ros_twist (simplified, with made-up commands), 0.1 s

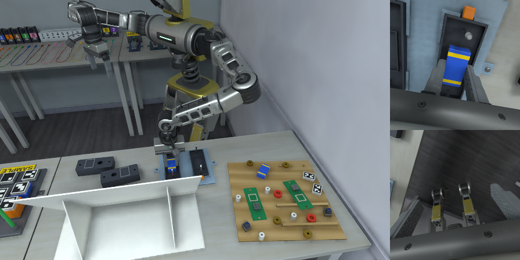R 391 -99 310, 0 0 -100, 0 -100 0, 110. L 401 293 35, 1 0 -100, 77 -63 1, 31. Base. Camera 846 843 772, -57 -53 -63, -67 74 -2

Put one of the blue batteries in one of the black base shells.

right_twist: {linear: {x: 0.000, y: 0.000, z: 0.000}, angular: {x: 0.00, y: 0.00, z: 0.00}}
right_gripper: {position: 0.110}
left_twist: {linear: {x: 0.001, y: -0.001, z: 0.000}, angular: {x: 0.07, y: 0.06, z: 0.00}}
left_gripper: {position: 0.046}
cmd_vel: {linear: {x: 0.000, y: 0.000}, angular: {z: 0.00}}
